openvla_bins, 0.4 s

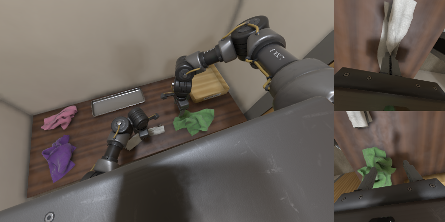R 67 -18 819, -1 46 89, -33 -84 43, 70. L -124 127 824, 0 46 89, 32 84 -44, 3. Base. Camera 820, 0 -46 -89

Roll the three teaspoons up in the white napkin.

128 128 128 128 128 128 162 124 119 130 130 128 127 8 128 128 128
